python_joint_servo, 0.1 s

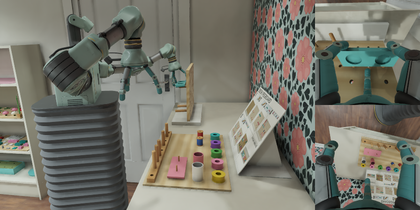R joints 144 77 -107 118 -128 156 104, 304 -409 351, 0 0 -100, 57 82 0, 142, tips 0 -82 147, 71 41 147, -71 41 147. L joints 77 49 -45 63 113 -127 -26, 612 466 216, 24 -8 -97, -20 97 -13, 101, tips 0 58 146, 50 -29 147, -51 -29 147. Torso joints 398. Base. Camera 305 -1263 530, 8 96 -26, 99 -10 -5
right.servo_j([2.515, 1.350, -1.861, 2.064, -2.228, 2.715, 1.818])
right.gripper.move(0.142)
right.move_thumb(0.000, -0.082, 0.147)
right.move_index(0.071, 0.041, 0.147)
right.move_middle(-0.071, 0.041, 0.147)
left.servo_j([1.343, 0.855, -0.779, 1.100, 1.972, -2.221, -0.462])
left.gripper.move(0.101)
left.move_thumb(0.000, 0.058, 0.146)
left.move_index(0.050, -0.029, 0.147)
left.move_middle(-0.051, -0.029, 0.147)
torso.move(0.398)
base.move(0.000, 0.000, 0.000)

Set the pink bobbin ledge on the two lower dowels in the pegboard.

right.servo_j([2.514, 1.349, -1.861, 2.063, -2.228, 2.714, 1.818])
left.servo_j([1.167, 0.979, -0.624, 1.342, 1.881, -1.961, -0.537])
left.move_thumb(0.000, 0.059, 0.146)
